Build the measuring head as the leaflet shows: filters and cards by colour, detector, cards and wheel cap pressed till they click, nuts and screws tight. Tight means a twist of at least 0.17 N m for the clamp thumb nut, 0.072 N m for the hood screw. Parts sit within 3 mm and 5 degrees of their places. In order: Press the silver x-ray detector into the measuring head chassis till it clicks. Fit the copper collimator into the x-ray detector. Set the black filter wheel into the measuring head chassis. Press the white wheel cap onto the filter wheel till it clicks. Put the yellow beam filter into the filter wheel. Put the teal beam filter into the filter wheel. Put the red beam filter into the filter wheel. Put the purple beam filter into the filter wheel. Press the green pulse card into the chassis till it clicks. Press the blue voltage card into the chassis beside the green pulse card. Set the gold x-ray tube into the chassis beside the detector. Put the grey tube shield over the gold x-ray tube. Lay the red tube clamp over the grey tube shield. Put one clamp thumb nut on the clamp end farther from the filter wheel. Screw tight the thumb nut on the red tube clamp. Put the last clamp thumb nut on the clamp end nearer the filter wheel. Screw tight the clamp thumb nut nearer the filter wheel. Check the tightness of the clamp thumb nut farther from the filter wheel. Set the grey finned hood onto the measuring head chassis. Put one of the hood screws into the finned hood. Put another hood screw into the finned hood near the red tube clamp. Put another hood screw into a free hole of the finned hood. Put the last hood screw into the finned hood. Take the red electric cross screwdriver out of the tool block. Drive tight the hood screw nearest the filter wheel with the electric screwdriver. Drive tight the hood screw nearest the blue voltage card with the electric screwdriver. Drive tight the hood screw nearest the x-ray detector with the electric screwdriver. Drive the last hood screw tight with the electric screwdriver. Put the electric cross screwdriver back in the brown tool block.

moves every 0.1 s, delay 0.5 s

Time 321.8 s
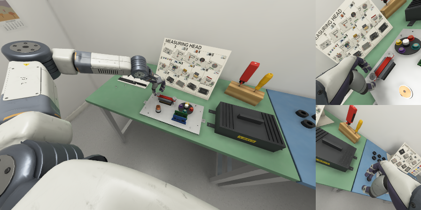C549 R639582270500600500557500582027t515526625i524568625m507568625r490540566l479540560e626565172 L500609373500600500431500427037t515479625i524427626m506427625r490460566l478461559e406542332 E523549

Lt500527497i493476497m500522459
Lt500520497i494484496m501510466
Lm501503485
Lm500501494
Lm500500497
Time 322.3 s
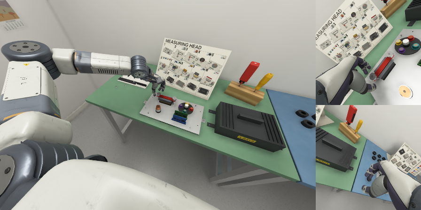C549 R639582270500600500557500582027t515526625i524568625m507568625r490540566l479540560e626565172 L500609373500600500431500427054t515497626i520405627m505452601r490460566l478461559e406542332 E523549

hold
B500503501
B500512504
B500525509
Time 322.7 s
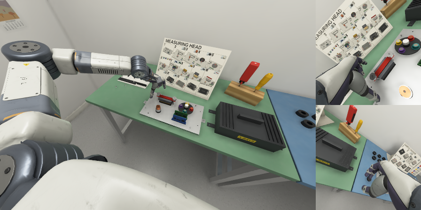C549 R639582270500600500557500582027t515526625i524568625m507568625r490540566l479540560e626565172 L500609373500600500431500427071t515512623i515394624m506457577r490460566l478461559e406542332 E523549

B500539515
B501550519
B502557521
B502560522
